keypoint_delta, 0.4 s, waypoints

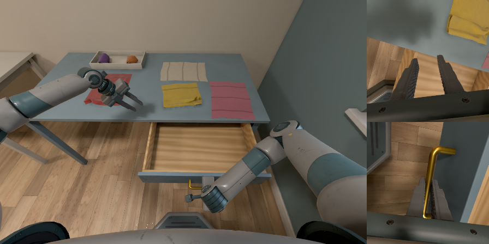R 105 801 195, 0 93 36, 0 -36 93, 12. L -246 571 550, 44 86 25, 75 -51 43, 39. Base. Head 0 52. Camera 1522, 0 79 61, 100 0 0

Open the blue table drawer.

R501500487500497510500505488 L500500500 B500500500
